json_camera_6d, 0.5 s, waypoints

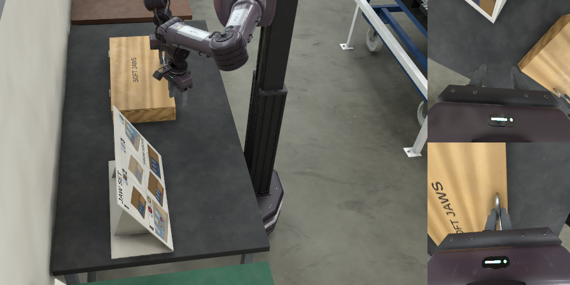R -214 -349 2141, -5 72 69, 99 -7 15, 10. L -129 -156 1786, -5 72 69, -64 -56 53, 56. Base. Camera 1348, 5 -72 -70
{"right": {"position": [-0.214, -0.349, 2.141], "rotation": [-0.160, -0.692, 0.704, 0.986, -0.075, 0.151], "gripper": 0.010}, "left": {"position": [-0.129, -0.156, 1.786], "rotation": [-0.770, 0.417, -0.483, -0.636, -0.558, 0.533], "gripper": 0.056}, "base": [0.000, 0.000, 0.000]}

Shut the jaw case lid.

{"right": {"position": [-0.214, -0.351, 2.140], "rotation": [-0.160, -0.692, 0.704, 0.986, -0.076, 0.150], "gripper": 0.026}, "left": {"position": [-0.129, -0.156, 1.786], "rotation": [-0.770, 0.416, -0.483, -0.636, -0.557, 0.534], "gripper": 0.056}, "base": [0.000, 0.000, 0.000]}
